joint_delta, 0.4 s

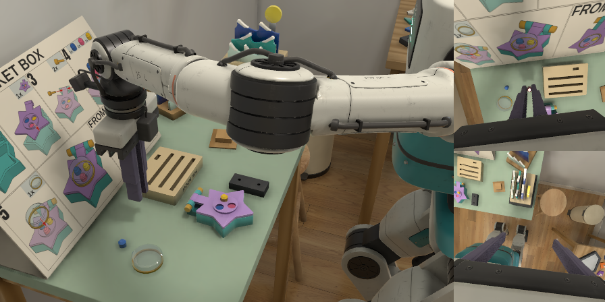R joints 140 50 -92 114 -44 108 -109, 292 -207 325, 0 0 -100, 0 -100 0, 128. L joints 105 41 -113 77 104 -80 33, 553 286 63, 1 0 -100, 1 -100 0, 13. Torso joints 288. Base. Camera 196 850 630, 26 -76 -60, -95 -32 -1

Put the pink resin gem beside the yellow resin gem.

R500501500501499499500500 L569605508776480474465497 B500500500
